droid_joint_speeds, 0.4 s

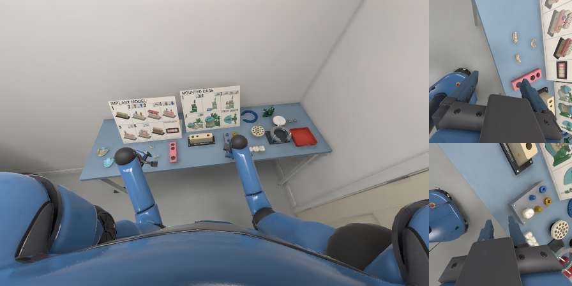R joints -20 9 102 0 -91 -58, 532 -52 987, 33 12 -94, 93 -22 30, 35. L joints 30 -4 122 0 -99 45, 414 407 1012, 30 17 -94, 93 -29 24, 94. Torso joints 803. Base. Camera 98 5 1717, 56 4 -83, 6 -100 0

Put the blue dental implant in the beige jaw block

[0.00, -0.01, 0.01, 0.00, 0.00, 0.00, 0.63, 0.00, 0.00, 0.01, 0.00, 0.00, 0.00, 0.00, 0.000, 0.148, 0.000, 0.000]
